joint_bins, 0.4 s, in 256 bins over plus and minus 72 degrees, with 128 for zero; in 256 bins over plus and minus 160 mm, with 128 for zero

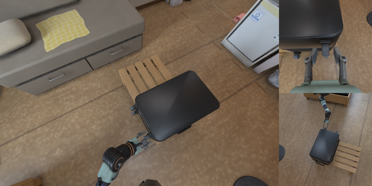R joints -25 -40 133 -31 -60 47, 255 6 517, 68 -17 -71, -25 -97 0, 50. Torso joints 34. Base. Camera 237 42 1210, 24 27 -93, 75 -66 0

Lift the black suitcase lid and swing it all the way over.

132 130 125 130 131 125 133 128 128 128 128
